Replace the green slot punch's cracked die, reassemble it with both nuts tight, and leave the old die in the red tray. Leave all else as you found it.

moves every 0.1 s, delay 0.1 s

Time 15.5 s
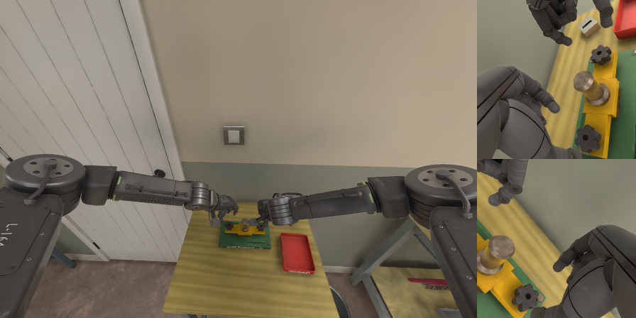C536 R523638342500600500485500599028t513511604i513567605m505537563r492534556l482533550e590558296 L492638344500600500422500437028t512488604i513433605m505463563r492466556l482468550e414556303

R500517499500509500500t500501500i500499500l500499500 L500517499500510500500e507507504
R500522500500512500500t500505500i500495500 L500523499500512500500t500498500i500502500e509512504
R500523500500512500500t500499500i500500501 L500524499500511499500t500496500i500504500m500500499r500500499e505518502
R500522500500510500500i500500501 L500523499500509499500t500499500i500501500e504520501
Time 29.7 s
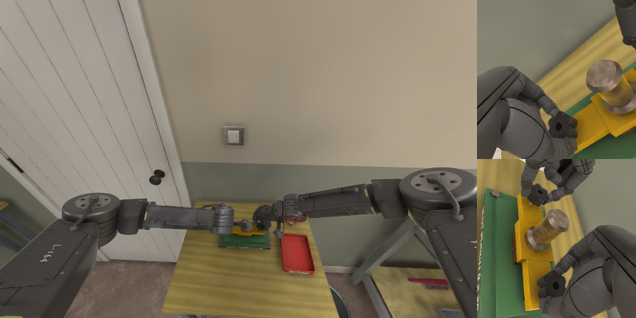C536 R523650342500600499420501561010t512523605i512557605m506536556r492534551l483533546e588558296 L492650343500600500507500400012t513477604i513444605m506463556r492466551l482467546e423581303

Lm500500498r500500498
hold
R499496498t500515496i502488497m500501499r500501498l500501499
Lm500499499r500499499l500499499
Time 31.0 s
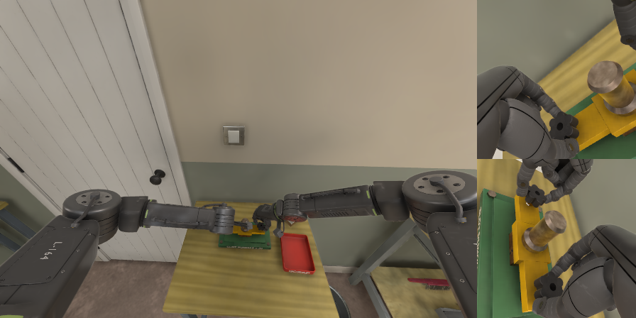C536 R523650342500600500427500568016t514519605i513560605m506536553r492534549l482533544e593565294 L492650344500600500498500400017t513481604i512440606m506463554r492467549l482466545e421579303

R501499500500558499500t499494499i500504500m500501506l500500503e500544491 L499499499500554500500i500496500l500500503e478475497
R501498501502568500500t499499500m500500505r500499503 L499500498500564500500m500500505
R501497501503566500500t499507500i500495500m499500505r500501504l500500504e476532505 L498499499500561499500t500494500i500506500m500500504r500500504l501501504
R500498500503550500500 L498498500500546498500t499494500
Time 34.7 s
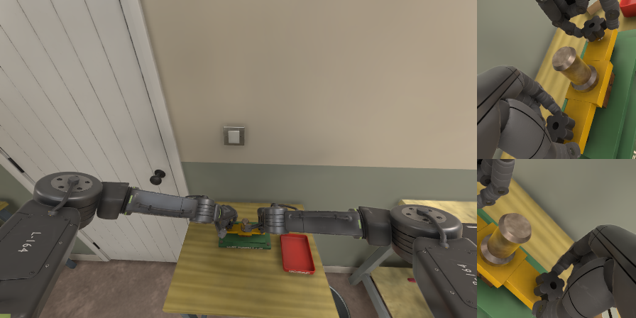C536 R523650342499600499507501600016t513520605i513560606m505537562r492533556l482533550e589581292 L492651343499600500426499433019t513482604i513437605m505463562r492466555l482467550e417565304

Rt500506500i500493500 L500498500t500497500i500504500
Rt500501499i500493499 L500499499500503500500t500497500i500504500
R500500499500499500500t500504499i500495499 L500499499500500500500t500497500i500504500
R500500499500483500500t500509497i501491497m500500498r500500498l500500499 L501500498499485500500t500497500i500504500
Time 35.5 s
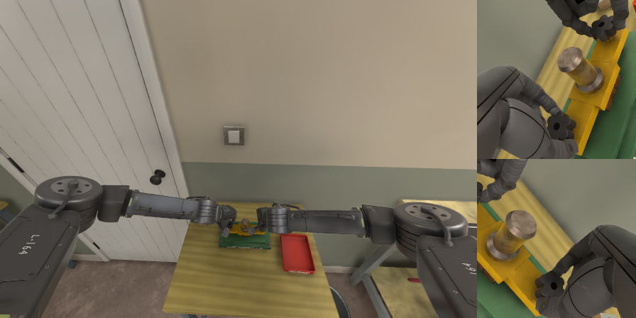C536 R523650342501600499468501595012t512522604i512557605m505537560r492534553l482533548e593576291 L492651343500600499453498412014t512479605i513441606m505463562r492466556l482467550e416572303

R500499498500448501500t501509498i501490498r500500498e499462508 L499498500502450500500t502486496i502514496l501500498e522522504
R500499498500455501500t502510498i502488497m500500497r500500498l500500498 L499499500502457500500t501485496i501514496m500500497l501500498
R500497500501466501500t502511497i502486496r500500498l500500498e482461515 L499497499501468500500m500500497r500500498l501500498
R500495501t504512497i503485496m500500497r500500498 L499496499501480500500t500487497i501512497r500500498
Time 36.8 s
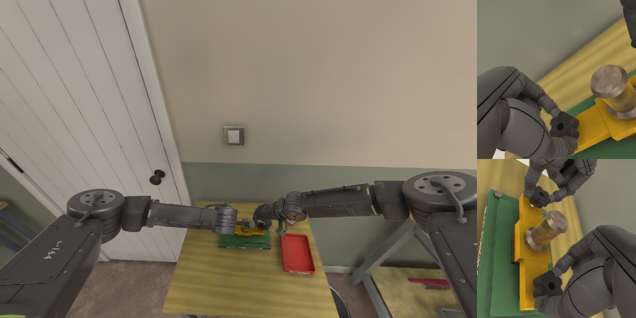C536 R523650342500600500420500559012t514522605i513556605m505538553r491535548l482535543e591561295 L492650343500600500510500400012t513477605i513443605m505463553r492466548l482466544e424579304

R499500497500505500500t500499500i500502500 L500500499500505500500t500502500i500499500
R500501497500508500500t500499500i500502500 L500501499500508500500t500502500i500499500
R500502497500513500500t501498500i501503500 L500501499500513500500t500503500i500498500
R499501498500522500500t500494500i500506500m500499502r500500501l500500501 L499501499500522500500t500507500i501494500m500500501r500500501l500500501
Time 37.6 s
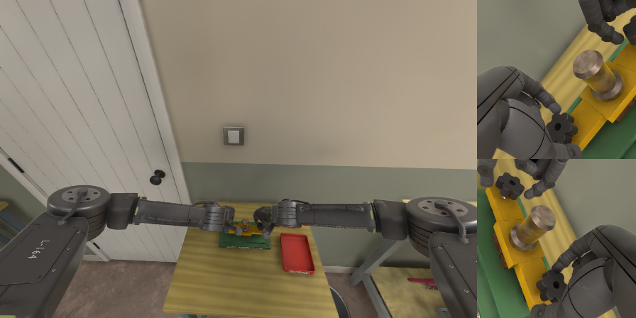C536 R523650342501600498464502593025t513513605i513565605m505537558r492534552l482533546e594576291 L492651344499600499453499411024t513486605i513434606m505464559r492467552l483468547e416573303

R500498500502551500500i500495500 L499498499500549498500i500505500m500500503
R499498499502534500500i500495500 L499496502501532498500i500505500e510470508
R500499499t500506500i500495500l500500501 Lt500495500i500506500e506484504
Rt500505500i500495500 Lt500495500i500506500
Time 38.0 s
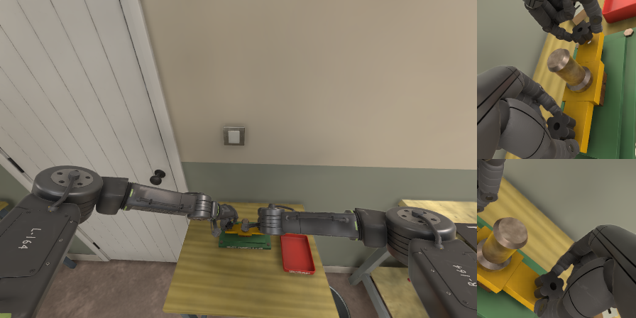C536 R523650342499600500511500599015t512520605i513560605m505536562r492534556l482532550e588582292 L492650344500600500420500441015t513480605i513440606m505464562r491467555l482468550e418563305

Rt500505500i500495500 Lt499500500i500506500
R500500499500496499500t500500499i500494500 L500500498499496500500
R500500499500479500500t501506498i501495499 L501501497499479500500t500494498i500506498l500500499
R500500499500460500500t501511497i501490497m500500498r500500498l500501499e520483494 L500500498499460500500t501489497i501509497m500500498r500500498l501500498
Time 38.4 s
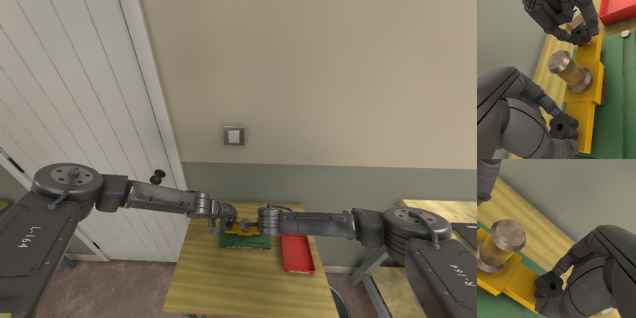C536 R523650342500600500506500600013t512521605i512557606m505536562r492534556l482532550e589582292 L492650344500600499422500437014t512479605i513443606m505464562r491467555l482468550e417564304

R500499498500445500500t501516496i502487496m500500497l501500498 L499499499501446500500t503485496i502513496m500500497e496543491
R500499498500440500500t501514497i501490497r500500497 L499498500502440500500t504486496i502514496r500500497l501499498
R500499498500443501500t502514496i502488496m500500497l501500498 L500498500502443500500i502515496m500500497l501500498
R500499498500449501500i502487496m500500497r500500498l500500498e495459511 L500498499502448500500t503488497m500500497r500500498l501500498e525523504
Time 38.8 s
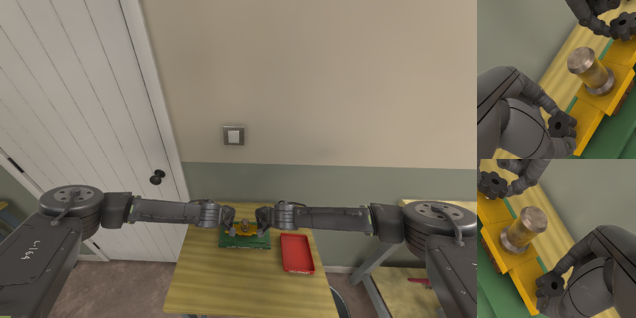C536 R523650342501600499447502585010t512524604i512557605m505536559r492534553l483533548e595573291 L492651344500600499471499404011t512476604i513443605m505464559r491467553l482467548e417577302

R500498499501458501500r500500498l500500498e487460515 L500498499501457500500t502488497r500500498l500500498e527512507
R500496501501473501500m500500497r500500498l500500498 L500496499501471500500e521500508
R500495501e494486505 L499495499m500500497r500500498l500500498e514493507
R499495500t502509498i502489497m500500497r500500498l500500498 Lt502489497i502512497r500500498l500499498
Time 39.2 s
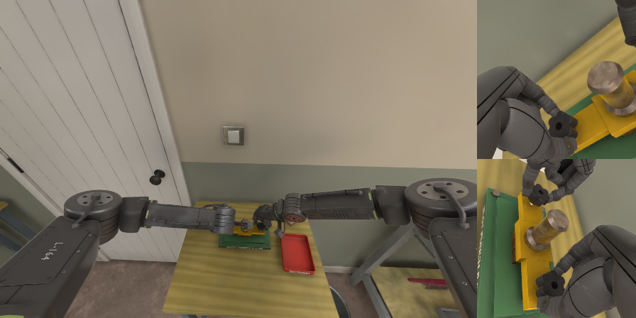C536 R523650342500600499420500560010t513523604i512557605m506536556r492534551l483533545e592563294 L492650343500600500508500400011t513477604i513443605m505463556r492467551l482467546e424579304

R499495499r500500498l500501498 Lt502487497i502514496r500499498
Rt500512497i502488497r500500498
Rt500514496i502488497m500501499r500501498 Lt501487496m500499499r500499498l500499499
Rt499515496m500501499l500501499
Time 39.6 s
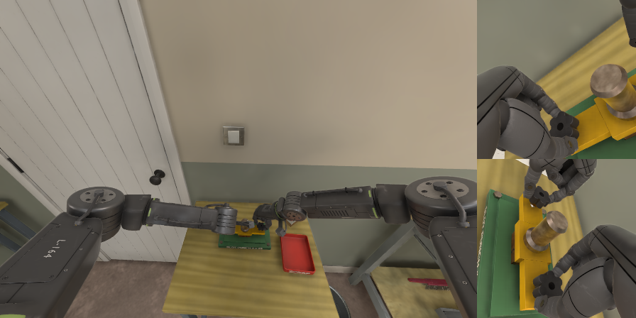C536 R523650342500600499420500559011t514522605i513556605m506537554r492534549l482534544e592564294 L492650343500600500510500400011t513477605i513444605m505463554r492466549l482466544e424578304

Rt499513496 Lt501488497i502512497m500499499
R499498498t500506499i501495499 L500497498t500494499i500506499r500500501
R499499498501502500500t501500500i499500500m500499501r500499501l500499501 L500498498500502500500t500501500i500499500m500501501l500501501
R499499498500504500500t501499500i500501500 L500499498500504500500t500501500m500501501
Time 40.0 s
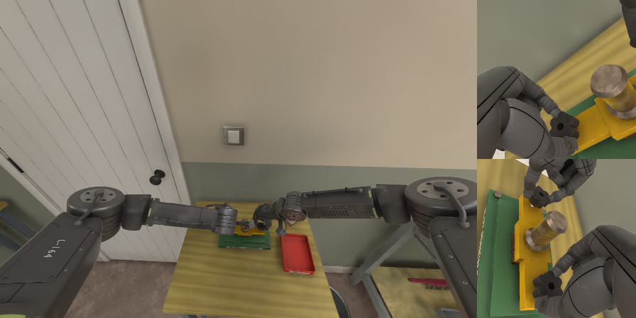C536 R523650342500600500420500560013t513521605i513556605m506537553r492534548l482534543e592564294 L492650343500600500509500400013t513478605i512443606m505462553r492466548l482466544e424578304

R500501498500506500500t500498500i499502500 L500501499500506500500t500502500i500499500
R500502498500511500500t500498500i500502500 L500502499500511500500t500502500i500498500
R500502498500517500500t500496500i500504500 L500501499500517500500t500504500i500497500
R499501498500531500500t500493500i500508500m500500504r500500502l500500502 L499500499500531500500t500507500i501492500m500500504r500500502l501500501e481488496
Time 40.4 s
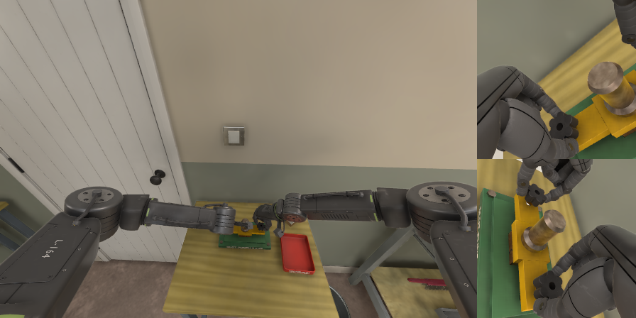C536 R523650342500600499427500568016t513519605i513559605m506536554r492534549l482533544e594568292 L492650344500600500499500400016t513480605i512440606m505463554r492466549l481466544e423578304

R500500499500548499500t500495500i500506500m500500505r499501504l500499503 L499500499500547500500i500494500m500500505r500502503l500500503
R499498499501562500500i500503500m500500505l501499503e491539496 L499500499500560500500i500497500m500500505r500501505l501500503e479472497
R500497501502569500500t499504500i500498500m500500505r500500505l500500505 L499500498500567499500t500497500i500502500m500500505r500500505l500501505
R499497501503559500500t499507500i500495500 L499498499500556499500t500493500i500506500m500500504
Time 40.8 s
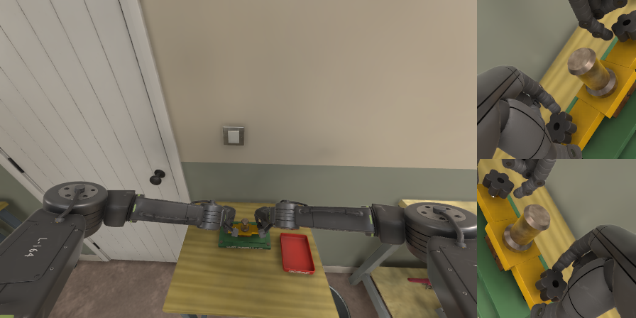C536 R523650342500600498476502597023t513515605i513565606m506536560r492534553l482532548e593579291 L492651343499600499444498417024t513485605i513435606m505464560r492467554l482467548e416570304

R500498500502541500500i500495500 L499496501501539498500i500506500
R500499499501523500500t500506500i500494500r500500501 L499496502501521498500t500495500i500507500
Rt500506500i500494500 Lt500495500i500507500
Rt500501500i500494500 Lt500498500i500507500
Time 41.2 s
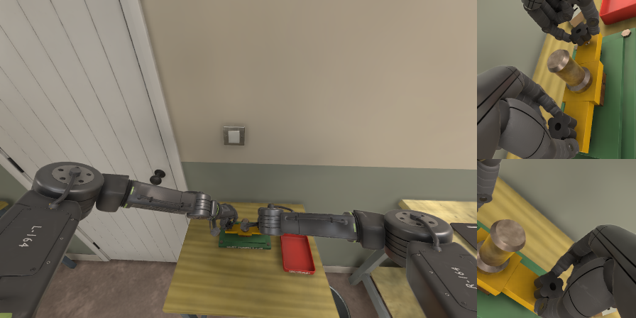C536 R523650342499600500513500599013t512521605i513558606m506536562r492534556l482533550e588584292 L492650344500600500419500442014t513479605i513442606m505464562r492466555l482467550e418561305

Rt500500499i500494500 Lt500498499i500504499
R500500499500486499500t501506498i501495498l501500499e507492499 L501500497499487500500t500494498i501508497m500500499r500500499l501500499
R500500498500466500500t501512497i501491497m500500498r500500498l501500498 L501500498499467501500t501489497i502512496m500500497r500500497l501500498
R500500498500449500500t502517496i502487496m500500497 L500499498500450501500
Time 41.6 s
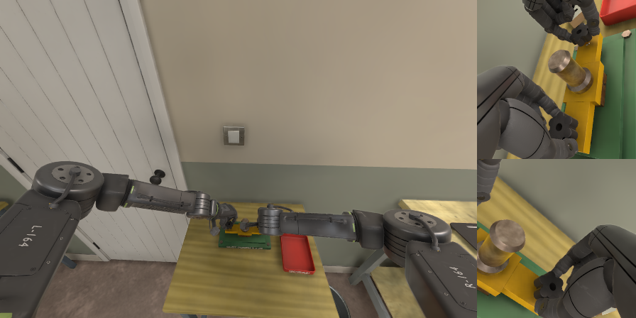C536 R523650342500600500501500600012t512521605i513556605m506536562r492534555l482533550e590582291 L492651343500600499426499433012t511478604i513443605m505463561r492466554l482467549e417565304

R500499498500440500500t502515496i502488497r500500497l500500498e522471496 L499498499501440500500t504489497i502512497m500500497l501500498
R500499498500441500500m500500497l500500498 L499498500502440500500t504488497i502513496m500500497r500500498l501500498
R500499498500445501500i502486496m500500497r500500498 L499498500502445500500i502515496r500500498e524522505
R500499499500452501500r500500498l501500498 L499498499502451500500m500500497r500500498l500500498
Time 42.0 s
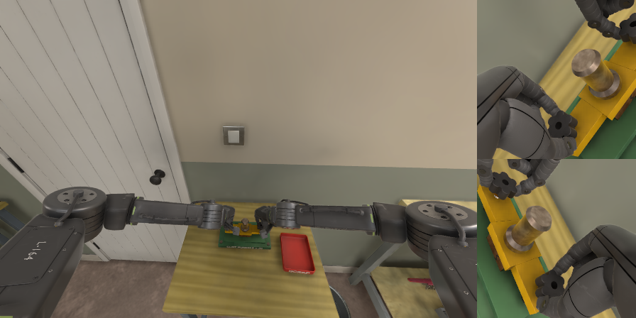C536 R523650342501600499440502580010t512524604i513557605m506536558r492534552l482533547e595572291 L492650344500600499479499402011t513477604i513443605m505463558r492466552l483467547e418578303

R500497500501466502500m500500497r500500498 L500497499502465500500r500500498l500500498e524504508
R500495501r500500498l500500498 L500496499t501488497m500500497r500500498
L500496499
Rt501509498i502490497m500501498r500500498l500500498 Lm500500498r500499498l500499498
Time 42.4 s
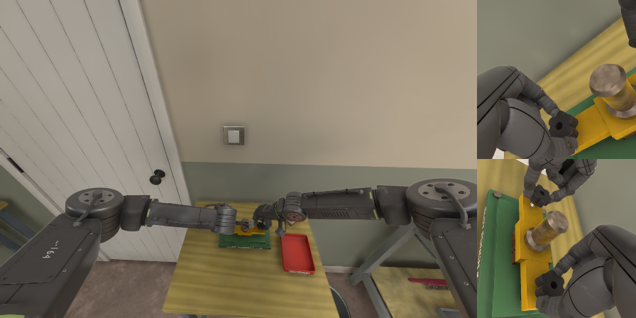C536 R523649342500600500420500559010t513523604i512556605m506536555r492533550l482533545e593564294 L492649344500600500509500400011t513477604i513444605m505463555r492467550l483467545e424579304

R500498499r500501498 L500498499
Rl500501499
Rm500501499l500501499 Lt501487496i502513496m500499499r499499499l500499499
hold
R499496499r499501499l500501499e497495502 L499497498e501494502
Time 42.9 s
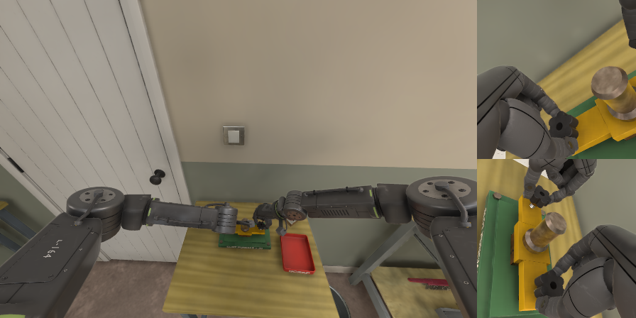C536 R523649342500600500419500559012t513523604i513556605m506538553r492534548l482534544e593563294 L492649344500600500510500400012t513477604i513444605m505463553r492465548l482466543e424578304

R499491500500501500500 L498492498e500488503
R500489506500504500500 L492489497500503500500r500499499l500499500e492485501
R501492514500510500500 L480492495500508500500e478486495
R502497523500516499500 L468497493500513500500e465488488
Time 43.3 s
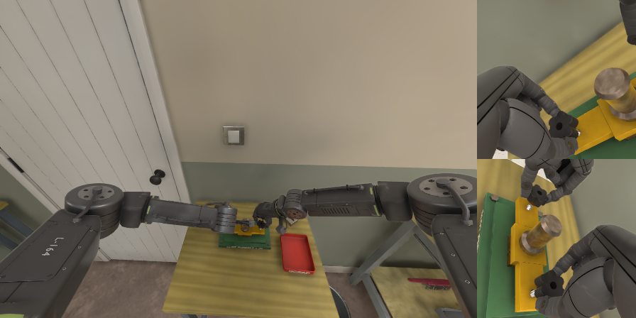C536 R523647344500600500421500561012t513523604i513556605m506538553r491535547l482535543e592562294 L491647343500600501508501400012t513477604i513444605m505462553r491465547l482465543e422575305

R502500530500521499500 L457501491500517500500e454488481
R501502534500523500500 L455506490499518500500
R502502536501524500500t500512497i501488497r500501499 L459512490499517500500
R503504535501524500500t501513497i502487497 L468519492500514500500
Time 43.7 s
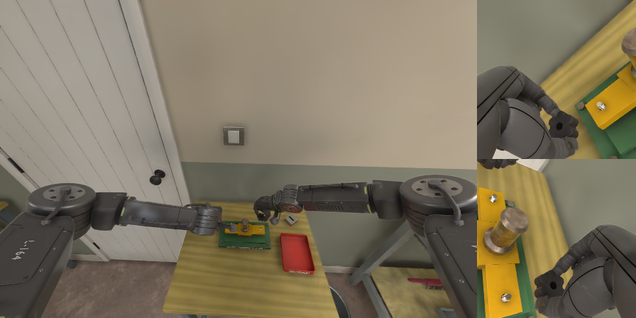C536 R524647353500600499436501577012t513523604i513556605m506538553r491535547l482535543e589565296 L478648341500600500490500400012t513477604i513444605m505462553r491464547l482465543e408572298

R503506532501523500500t501514496i502486496 L480528495
R503514527501520500500 L489532497500504500500
R502525519 L496530498
R502532512 L499522498e506511501
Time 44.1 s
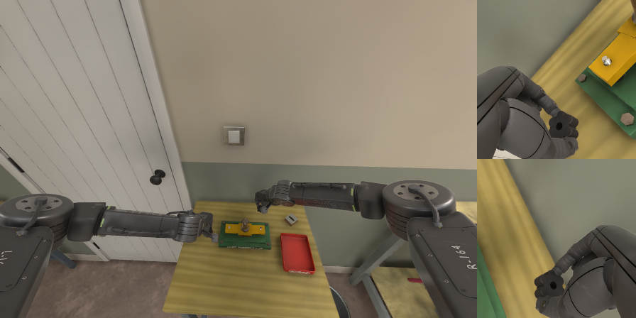C536 R525650364500600499457501590011t512523604i513556605m506538553r491536547l482535543e583571298 L471657340500600500481500402012t513477604i513444605m505462553r491464547l482465543e404576295

R501532506 L500512499
R500526501
L500501499
hold
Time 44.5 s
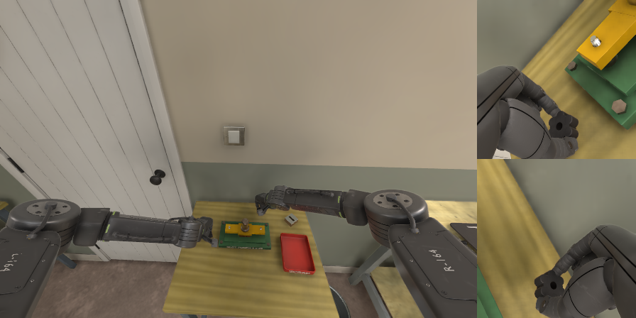C536 R525660366500600500459500591011t512523604i513556605m506538553r491536547l482535543e579578298 L471661340500600500481500402012t513477604i513444605m505462553r491464547l482465543e405577295

R500501499
hold
hold
R501504499 L500504499
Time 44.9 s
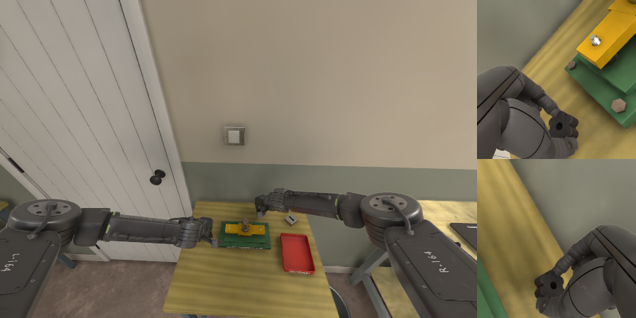C536 R525661366500600500459500591011t512523604i513556605m506538553r491536547l482535543e579578298 L471662340500600500481500402012t513477604i513444605m505462553r491464547l482465543e405578295

R500509498 L500508499
R500511498 L501511499
R500510498t501510497i501490497e492505502 L501510499t500490498i501510498
R500507499t500503499i500496499 L501507499t500497499i500503499
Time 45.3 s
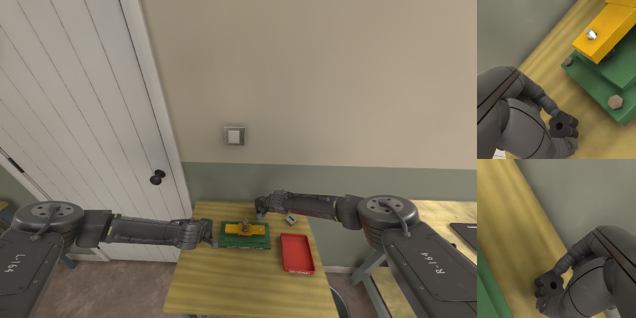C536 R525664366500600500459500591011t512523604i513556605m506538553r491536547l482535543e578580298 L471665340500600500481500402012t513478604i513444605m505462553r491464547l482465543e406580295

Rt500499500i500501500 Lt500501500i500499500
Rt500499500i500501500 L500501499t500501500i500499500
Rt500499500i500502500 Lt500502500i500498500
Rt500498500i500502500 Lt500502500i500498500
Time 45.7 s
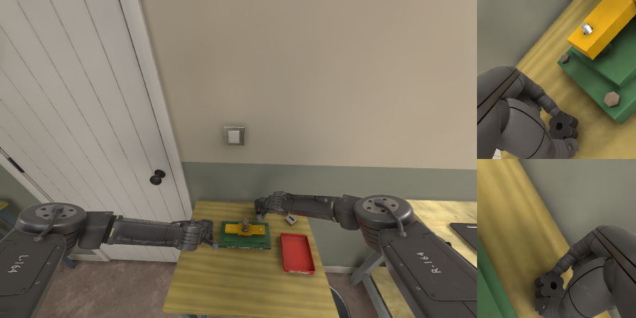C536 R525665366500600500459500591015t512521604i513558605m506538553r491536547l482535543e577580298 L471666340500600500481500402015t513480604i513442605m505462553r491464547l482465543e406580295

Rt500494500i500506500m500500501r500499501l500500501 Lt500506500i500494500m500500501r500501501l500501501
Rt500491500i500509500m500499505 Lt500508500i500492500m500501505r500502503l500500502
R500498498t501497500i500502500m500498506r500498505l500498504 L500498499t500502500i500498500m500500505r500501505l500501503
R500491498500501500500t501495500i500504500m500499506r500499504l500499503 L500491499t500505500i500496500m500500505l501502503
R501481498500503501500t501496500i500503500m500500505l501498505 L500481499500500498500t500504500i500497500m500500505r500500502l501502504
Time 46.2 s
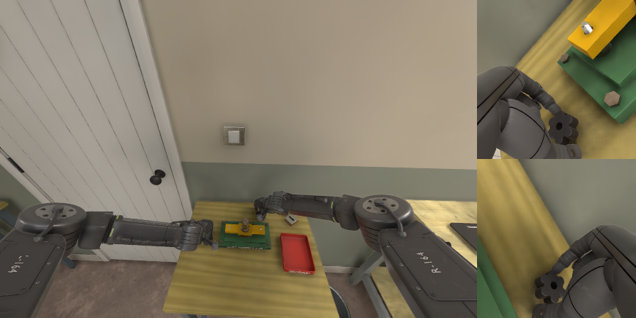C536 R525665366500600500459500591023t512514604i513565605m506536558r492534550l482534545e577580298 L471665340500600500481500402023t513485604i513436606m505463557r491466550l481465545e406580295

R501468498499507505500t500496500r500500502 L501465499500498495500i500496500r500500502l500500503e487481497
R501460497498512508500l501499503 L503454500499496490500m500501503l500500502e484477495
R501458491498516511500r500500502 L516455503498493486500r500500502e490482498
R501463481497519513500 L531464507498492483500m500500501r500500502l500500501e504492505
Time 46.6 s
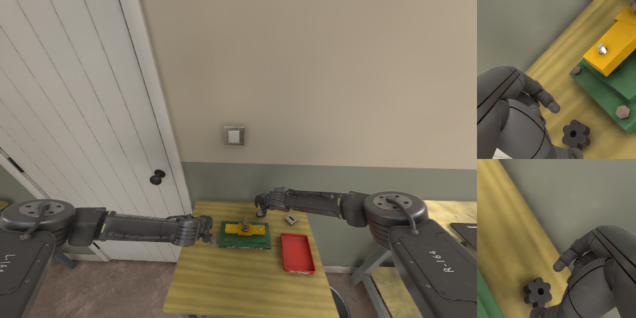C536 R525655366495600499467499595029t513511604i513568605m506537562r492534553l482532549e583575297 L472655340507600500483501401029t513489604i513432606m505464562r491466553l482467549e402574294

R500475467497520514500m500500501r500500502l500500501 L545479510498492482500
R499487456497520514500 L550491511498493483500
R499495449498520513500r500500502 L542502508498495487500r500500501l501500501
R498500448498518512500r500500501e526518477 L529507505499496491500
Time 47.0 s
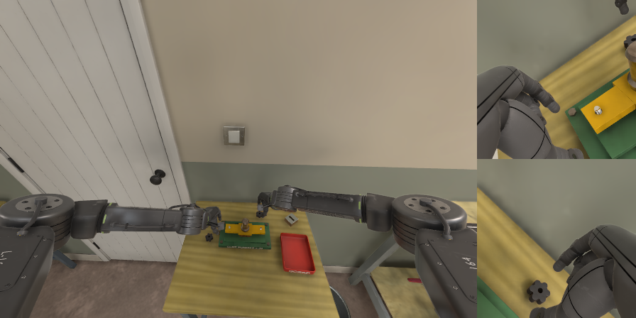C536 R524648356480598499489499599029t513511604i513568605m506537562r492534555l482532550e594577290 L486648343526597498492500400029t513490604i513432606m505463562r491466555l481467549e408576297

R498504458498514509500
R498508470499509507500 L506504500
R498507484499505504500
hold
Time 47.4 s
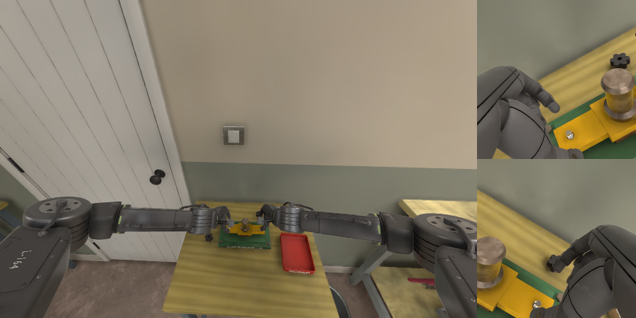C536 R523649344470595502505500600029t513511604i513568605m506537563r492534555l482532550e599582285 L491650344531595498494500400029t513490604i513432606m505463562r491466555l482467550e410579298

hold
hold
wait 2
R500506499 L499505499
R500512499t500503500i500497500 L499511499t500497500i500503500
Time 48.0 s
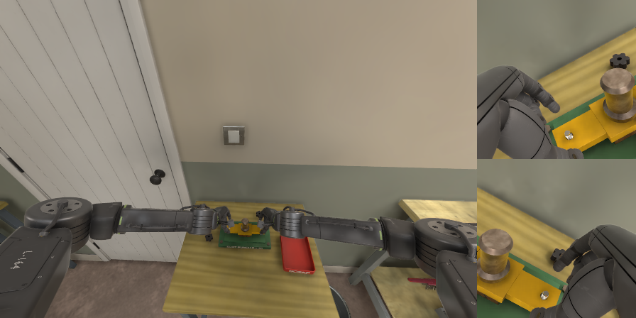C536 R523649343469595502506500600029t513511604i513568605m506537563r492534555l482532550e599582285 L491650344531595498494500400029t513490604i513432606m505463562r491466555l482467550e410579298

R500517499t500505500i500495500 L500516499t500495500i500505500e506509500
R500518498t500505500 L500517499t500495500i500505500e507508501
R500513499t500505500i500495500 L500513499t500495500i500506500
Rt500504500i500495500 Lt500496500i500506500
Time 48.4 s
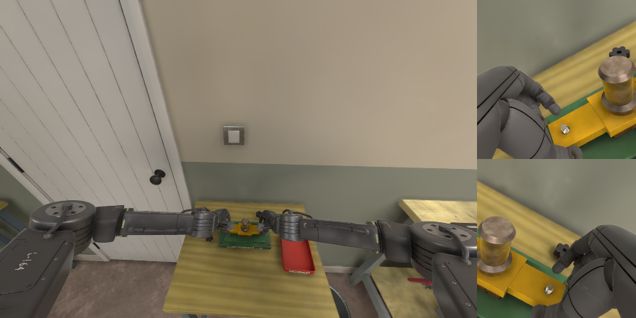C536 R523655343469595502506500600023t513515604i513564605m506537563r492534555l482532550e598585285 L491655344531595498494500400023t513485604i513437606m505463562r491466555l482467550e411582298

Rt500504500i500495500 Lt500496500i500506500
Rt500504500i500495500 Lt500497500i500506500
Rt500501500i500499500 Lt499500500i500503499
Rt500509498i501491498m500500499r500500499l500501499 Lt500491498i501511497m500500499r500500499l500500499
Rt501518495i502482494m500500497r500500497l501500498 Lt501482496i503520494m500500497r500500497l500500498
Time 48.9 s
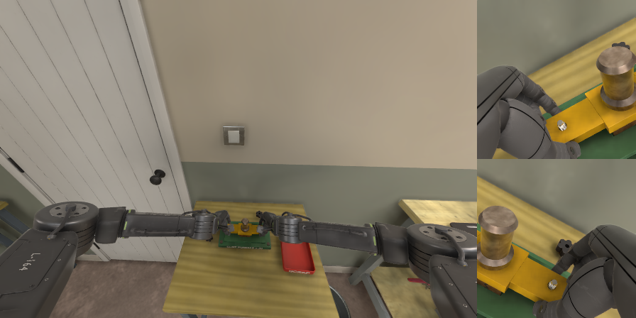C536 R523656343469595502506500600017t513518605i513559606m506537562r492534555l482533550e597586285 L491656344531595498494500400018t513482604i512441605m506463562r491466555l482467550e412582298

Rt502524493i503476492 Lt502477493i504524491
Ri503478492m500500497l501500498 Lm500500497l501500498
Rt502524493i504477492m500500497r500500498l501500498 Lt502477493i504524491m500500497r500500498l501500498
Rr500500498 Lr500500498
Rt502524492m500500497r500500498l500500498 Lm500500497r500500498l500500498
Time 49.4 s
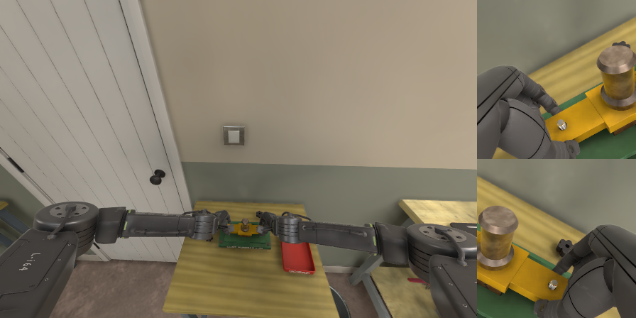C536 R523656342469595502506500600015t512519604i512558605m506537558r492534552l483533547e597586284 L491656344531595498495500400016t514481604i516442605m506463558r492466552l483467547e412582298

R500497499 L501496499i499525491r500500498l500500498
R500492499m500500497r500500498l500500498 L501492499
R500488499 L501488499m500500498r500500498l500500498
R501484499 L499485499t504476492m500500498r500499498
